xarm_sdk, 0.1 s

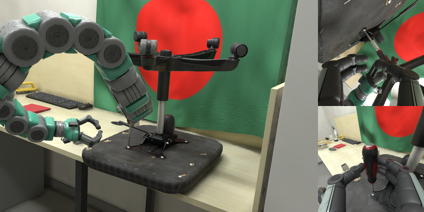R 778 -343 240, 83 51 -24, 52 -85 -1, 25, tips 0 -21 144, 12 21 146, -12 21 145. L 683 -266 156, 75 -65 -13, 57 53 63, 12, tips 0 15 129, 12 -14 130, -12 -14 130. Camera -406 -931 591, 90 36 -25, 39 -92 7
right.set_servo_cartesian([778.2, -342.7, 239.8, -177.0, -76.0, 28.3])
right.set_gripper_position(169)
right.move_thumb(0.0, -21.3, 144.3)
right.move_index(11.5, 21.3, 145.9)
right.move_middle(-11.5, 20.6, 145.3)
left.set_servo_cartesian([682.9, -265.9, 156.3, 101.4, 50.4, 57.8])
left.set_gripper_position(83)
left.move_thumb(0.0, 15.3, 129.2)
left.move_index(11.5, -14.3, 130.2)
left.move_middle(-11.5, -13.9, 130.3)

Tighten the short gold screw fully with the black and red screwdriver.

right.set_servo_cartesian([776.6, -339.2, 239.7, -177.4, -75.5, 16.2])
right.set_gripper_position(70)
right.move_thumb(0.0, 6.0, 132.0)
right.move_index(11.5, -2.4, 135.9)
right.move_middle(-11.5, -0.4, 136.8)
left.set_servo_cartesian([682.8, -265.8, 156.4, 101.4, 50.4, 57.8])
left.set_gripper_position(84)
left.move_thumb(0.0, 15.4, 129.2)
left.move_index(11.5, -14.4, 130.2)
left.move_middle(-11.5, -13.9, 130.2)
